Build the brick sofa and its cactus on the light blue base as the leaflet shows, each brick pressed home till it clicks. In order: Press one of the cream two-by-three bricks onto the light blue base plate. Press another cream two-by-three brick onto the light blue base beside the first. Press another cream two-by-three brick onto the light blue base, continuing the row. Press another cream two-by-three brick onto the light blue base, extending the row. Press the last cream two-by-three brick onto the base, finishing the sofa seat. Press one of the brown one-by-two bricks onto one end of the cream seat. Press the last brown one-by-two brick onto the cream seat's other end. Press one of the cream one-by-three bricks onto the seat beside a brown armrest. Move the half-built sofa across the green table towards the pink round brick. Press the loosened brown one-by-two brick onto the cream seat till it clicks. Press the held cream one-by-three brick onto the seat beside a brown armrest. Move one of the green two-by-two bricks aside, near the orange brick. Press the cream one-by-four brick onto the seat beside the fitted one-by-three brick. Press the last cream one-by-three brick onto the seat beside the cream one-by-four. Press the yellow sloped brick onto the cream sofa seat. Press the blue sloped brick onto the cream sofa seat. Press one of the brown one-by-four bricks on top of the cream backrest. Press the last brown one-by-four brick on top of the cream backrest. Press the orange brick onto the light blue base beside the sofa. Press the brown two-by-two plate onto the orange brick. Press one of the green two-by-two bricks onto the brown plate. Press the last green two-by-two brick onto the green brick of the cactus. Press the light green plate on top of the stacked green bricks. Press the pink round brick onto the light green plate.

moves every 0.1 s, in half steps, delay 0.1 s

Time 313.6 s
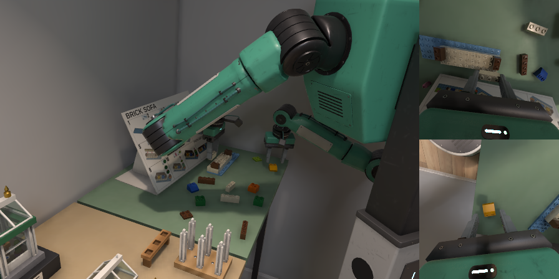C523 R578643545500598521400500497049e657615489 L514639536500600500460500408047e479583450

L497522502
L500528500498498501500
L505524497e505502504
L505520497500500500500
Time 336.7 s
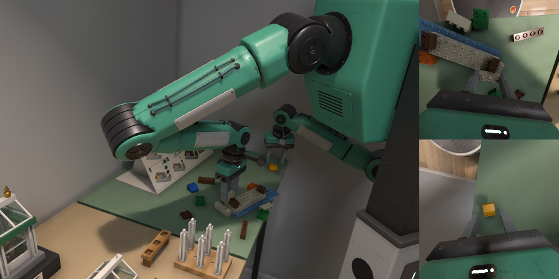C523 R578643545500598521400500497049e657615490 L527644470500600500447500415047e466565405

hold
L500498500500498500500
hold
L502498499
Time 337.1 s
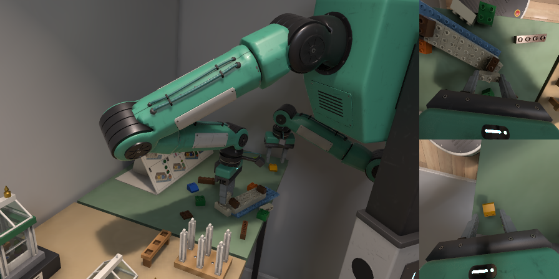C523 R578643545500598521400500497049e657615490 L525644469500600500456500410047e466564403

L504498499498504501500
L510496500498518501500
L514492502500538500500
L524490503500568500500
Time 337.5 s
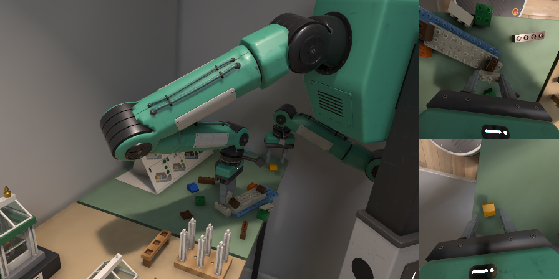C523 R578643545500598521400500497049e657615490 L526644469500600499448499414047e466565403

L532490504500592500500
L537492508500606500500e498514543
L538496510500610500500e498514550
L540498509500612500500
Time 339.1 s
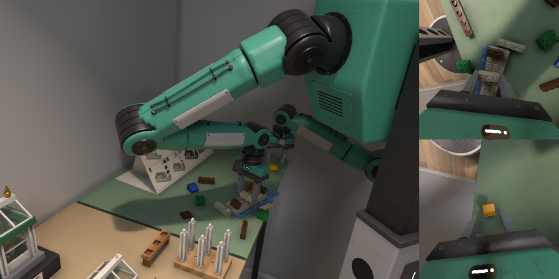C523 R578643545500598521400500497049e657615490 L542644473500600500424500565047e467571424

L460492484500408500500
L453496482500392500500
L450498481500388500500
L451500483500390500500
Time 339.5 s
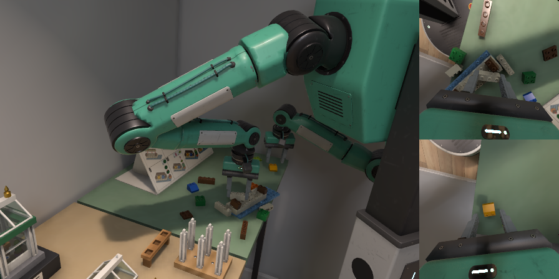C523 R578643545500598521400500497049e657615490 L533643470500600500400500503047e465566414

L454502483498396501500e491466462
L466504487498418501500
L477506492500444500500
L489504495500470500500
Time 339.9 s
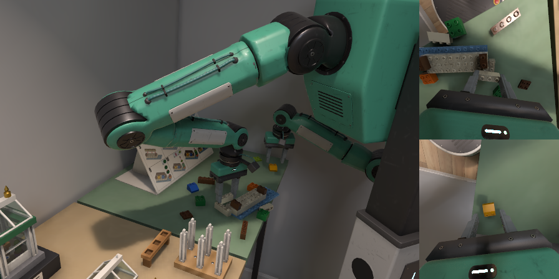C523 R578643545500598521400500497049e657615490 L524644467500600500420500440047e463559405

hold
hold
L511498502500518500500
L519500506500540500500
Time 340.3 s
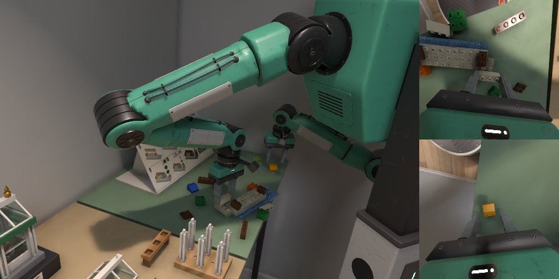C523 R578643545500598521400500497049e657615490 L523644467500600500425500434047e463559404

L531500513500570500500
L540498516500592500500
L547498518500604500500
L550498519501610502500e506530557
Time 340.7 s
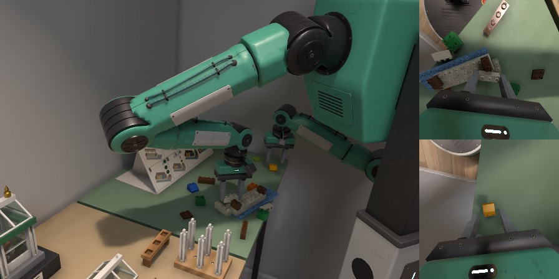C523 R578643545500598521400500497049e657615490 L530644470500600500401500483047e464563409

L548498520501608502500
L544498518500604500500
L536498514500580500500
L526498509500556500500
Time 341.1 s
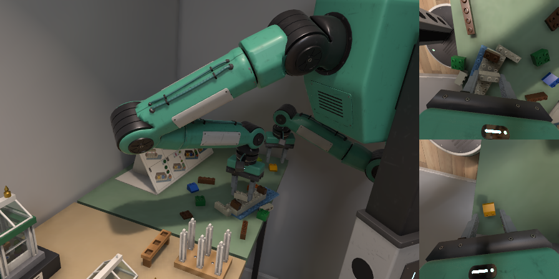C523 R578643545500598521400500497049e657615490 L539644474500600500417500556047e466569420

L514498502500528500500
hold
hold
L502500499500500500500
hold
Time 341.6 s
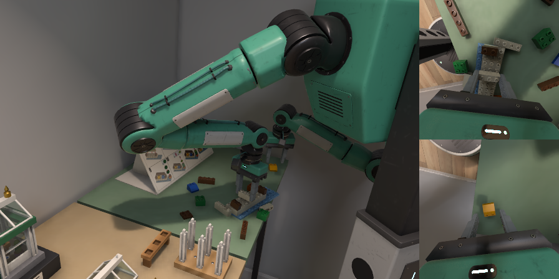C523 R578643545500598521400500497049e657615490 L542644475500600500428500570047e466571425

hold
L495494496500482500500
L486492490500460500500
L473490485500432500500
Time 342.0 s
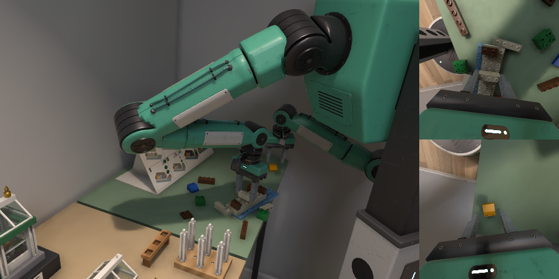C523 R578643545500598521400500497049e657615490 L541644475500600500425500567047e466570424

L463492482500408500500
L457494481500392500500e489468449
L456498479500388500500
L457500481500392500500
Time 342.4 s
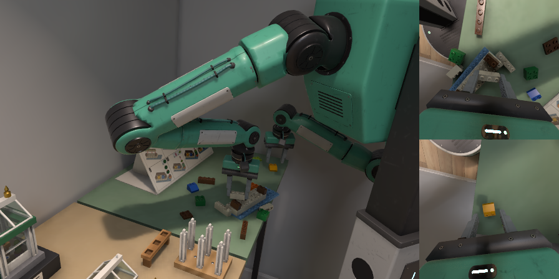C523 R578643545500598521400500497049e657615490 L534643471500600500401500511047e464566414

L457502481500398500500
L468504486500420500500
L480506489500444500500
L491504494500470503500
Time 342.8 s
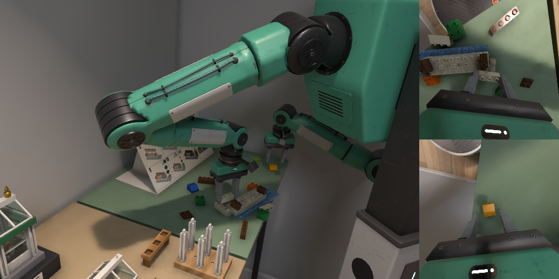C523 R578643545500598521400500497049e657615490 L525643468500600500418500443047e463559405

hold
L503498500500500500500
hold
hold
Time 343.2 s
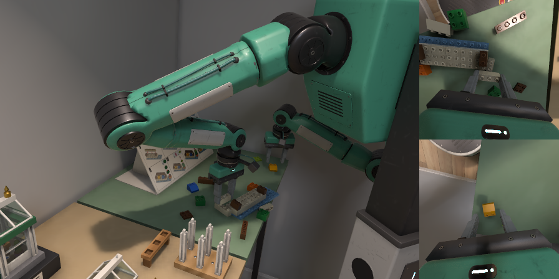C523 R578643545500598521400500497049e657615490 L523644467500600500426500433047e463559404

L510498500500518500500
L519498506500540500500
L532498512500568500500
L540498516501592502500e504526544
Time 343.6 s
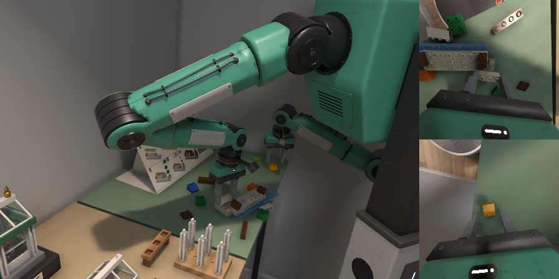C523 R578643545500598521400500497049e657615490 L525644468500600500417500444047e463560405

L547498518501606502500
L548498520500610500500
L549500517500608500500
L546500517500602500500
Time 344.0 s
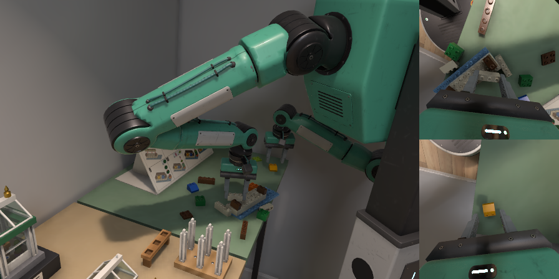C523 R578643545500598521400500497049e657615490 L534644472500600500401500513047e465566415

L536498514500580500500
L524498510500556500500
L512498504500528500500
L506498498500510500500
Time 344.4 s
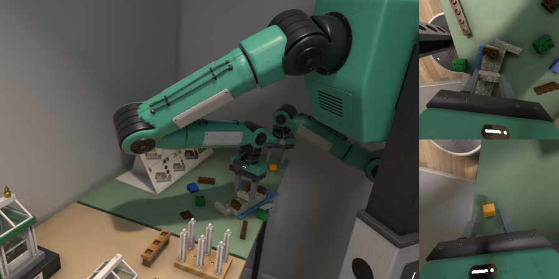C523 R578643545500598521400500497049e657615490 L541644475500600500425500567047e466570424

L503498498
hold
L500500500500496500500
L495498496500482500500
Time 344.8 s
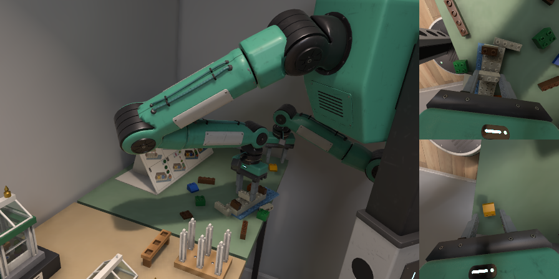C523 R578643545500598521400500497049e657615490 L542644475500600500429500570047e466571424

L486498490500462500500
L475498486500432500500e492482467
L463498482500408500500
L457498481500394500500
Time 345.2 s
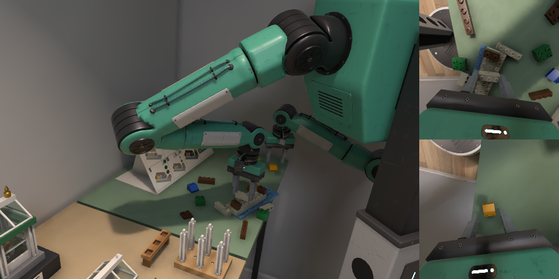C523 R578643545500598521400500497049e657615490 L538644473500600500412500547047e466569420

L456500479500388500500
L456498479498392501500
L457498481498398501500
L468498486501420502500
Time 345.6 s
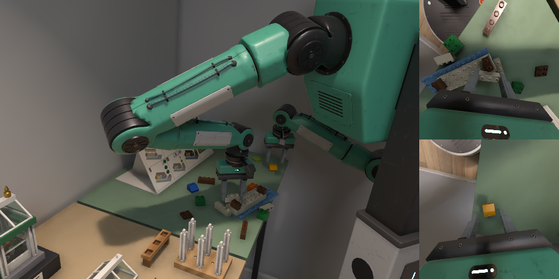C523 R578643545500598521400500497049e657615490 L529644469500600500404500472047e464563409

L480500489501444502500
L491498494500472500500
L497498500500490500500
hold
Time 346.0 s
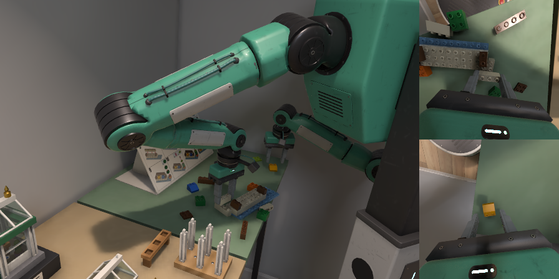C523 R578643545500598521400500497049e657615490 L523644467500600500425500433047e463559403

hold
L512498499500518500500e498502511
L521498502500540500500e501510519
L535498508500568500500e503522529
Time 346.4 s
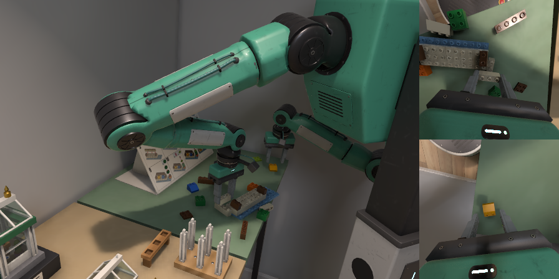C523 R578643545500598521400500497049e657615490 L524644467500600500423500437047e463559404

L548498510500592500500e507532539
L554498511500606500500e510534549
L557498512500612500500
L554498511500608500500
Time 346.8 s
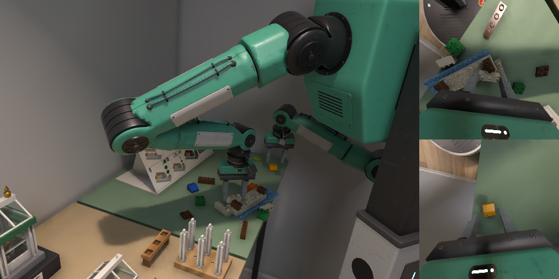C523 R578643545500598521400500497049e657615490 L533644469500600500400500493047e465565412

L551498511501602502500
L542498507500580500500
L529498504500556500500
L516500501500528500500
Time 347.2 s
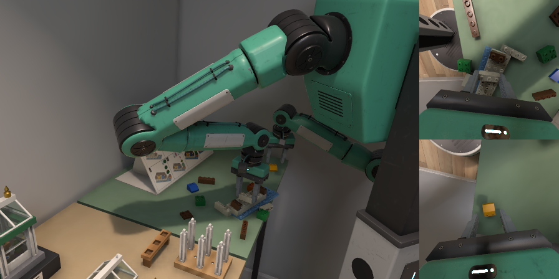C523 R578643545500598521400500497049e657615490 L543644472500600500420500560047e467571422

L507500500500510500500
L502498499
hold
L500498497500496500500
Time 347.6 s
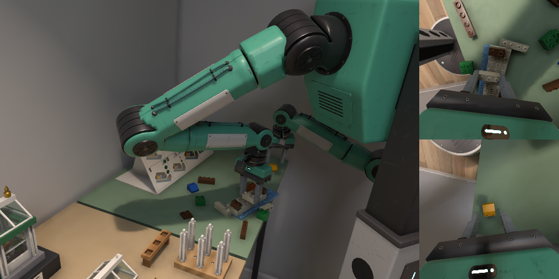C523 R578643545500598521400500497049e657615490 L544644472500600500428500570047e467572424

L495496496500482500500
L484492494500462500500
L470492492500434500500e489478466
L458492488500408500500e486470456
